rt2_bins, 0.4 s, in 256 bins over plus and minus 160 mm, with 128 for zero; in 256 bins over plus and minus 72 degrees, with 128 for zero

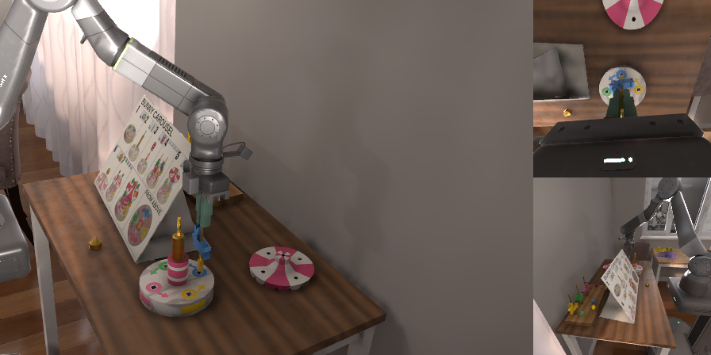R 481 -331 974, 1 0 -100, 4 -100 0, 5. Base. Camera 10 -1172 1570, 53 72 -45, 83 -55 10

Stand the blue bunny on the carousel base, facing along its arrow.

0 129 129 127 128 128 127 254 128 128 128
